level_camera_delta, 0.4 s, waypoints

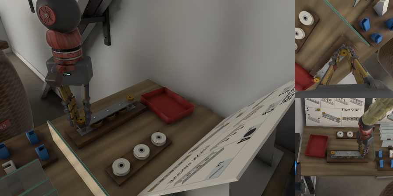R -176 348 405, 0 100 0, -100 0 1, 24. Camera 418, 3 56 83, 100 -5 0

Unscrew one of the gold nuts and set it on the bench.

R499500500501396501490
